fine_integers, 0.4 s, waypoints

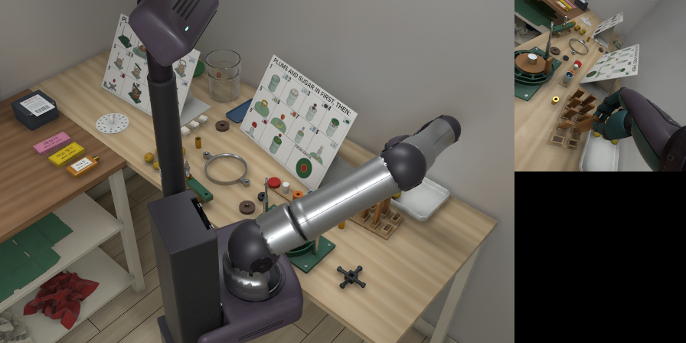R 607 219 229, 0 -1 -100, -25 97 -1, 6, tips 15 37 125, 21 59 126, 3 58 125, -10 40 66, -22 39 59. Base. Camera -295 -740 1391, 32 66 -68, 90 -43 1
60704,21929,22928,-3985,31142,-92,634,1462,3709,12485,2110,5899,12554,344,5787,12465,-983,4009,6584,-2152,3880,5940,0,0,0

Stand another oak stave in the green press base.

44682,28986,25367,3936,31285,-146,0,1430,4328,12300,2082,5617,12456,368,5505,12348,-987,4008,6568,-2132,3882,5947,-11,-1,-2
